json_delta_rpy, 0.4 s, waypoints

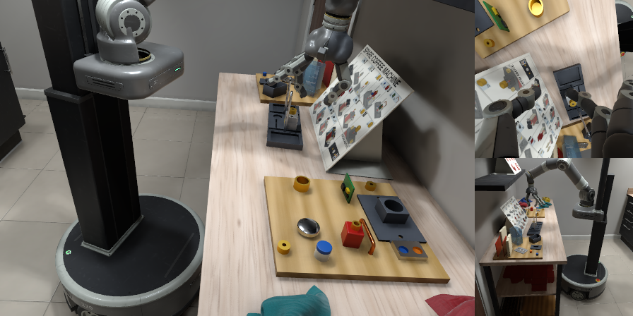R 589 85 999, -4 6 -100, -99 13 5, 47, tips 0 -36 176, 30 123 159, 0 34 178, -30 125 157. Base. Camera 642 -781 1329, -24 80 -55, 94 34 8

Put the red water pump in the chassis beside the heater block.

{"arm": {"position": {"x": 60.3, "y": -128.3, "z": -20.2}, "rotation": {"roll": 2.6, "pitch": -0.6, "yaw": 7.5}, "grip": 0.32, "thumb": {"thumb_x": 0.0, "thumb_y": -0.7, "thumb_z": -0.1}, "index": {"index_x": 0.0, "index_y": 2.5, "index_z": -2.4}, "middle": {"middle_x": 0.0, "middle_y": 0.1, "middle_z": -0.1}}, "base": {"forward": -0.1, "left": 0.0, "turn_left": 0.0}}
